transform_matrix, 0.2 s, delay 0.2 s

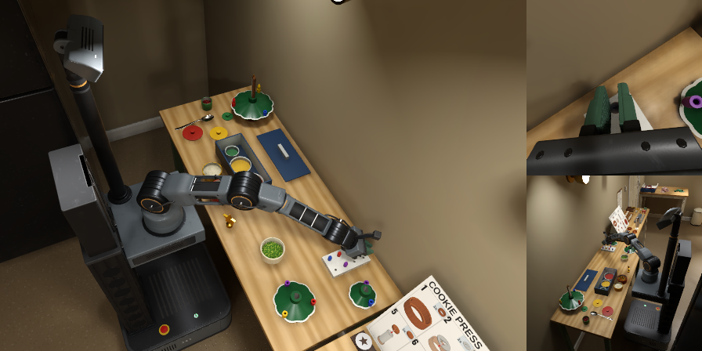R 676 -421 72, 68 -31 -66, -41 -91 0, 13. Base. Camera -36 -858 1397, 31 53 -79, 90 -44 6
matrix: 0.604 -0.413 0.681 0.676 -0.276 -0.911 -0.308 -0.421 0.747 -0.002 -0.664 0.072; gripper: 0.013
base: 0.000 0.000 0.000

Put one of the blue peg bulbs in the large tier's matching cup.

matrix: 0.644 -0.377 0.665 0.660 -0.290 -0.925 -0.244 -0.347 0.708 -0.035 -0.706 0.105; gripper: 0.008
